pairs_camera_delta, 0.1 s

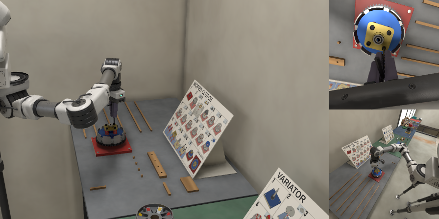R -225 21 1820, -3 92 40, -68 -31 66, 4. Base. Camera 903, 3 -92 -40

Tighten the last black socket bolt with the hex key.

position x=+0 y=+0 z=+0 rotation rx=+0.2 ry=-0.2 rz=-0.3 grip=-4 | base forward=+0 left=+0 turn_left=+0.0
